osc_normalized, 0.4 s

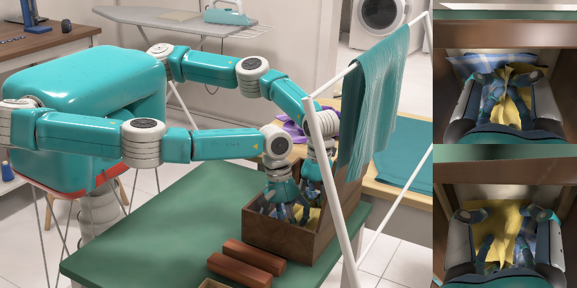R 619 6 29, 20 -1 -98, -68 72 -15, 63, tips 0 -38 123, 40 0 123, 0 38 123, -38 0 123. L 634 154 22, 2 0 -100, 72 70 2, 8, tips 0 13 115, 9 0 115, 0 -9 114, -10 0 115. Base. Camera 1025 -934 737, -48 76 -44, 85 53 -1

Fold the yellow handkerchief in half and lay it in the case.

[0.014, -0.037, 0.007, 0.006, -0.020, -0.001, 0.04, 0.000, 0.000, 0.000, -0.008, 0.000, 0.001, 0.000, -0.007, -0.001, 0.000, 0.000, 0.000, -0.003, 0.032, -0.023, 0.000, 0.000, 0.000, 0.69, 0.000, 0.023, 0.021, 0.042, 0.000, 0.029, 0.000, -0.042, 0.028, -0.042, 0.000, 0.026, 0.000, 0.000, 0.000]
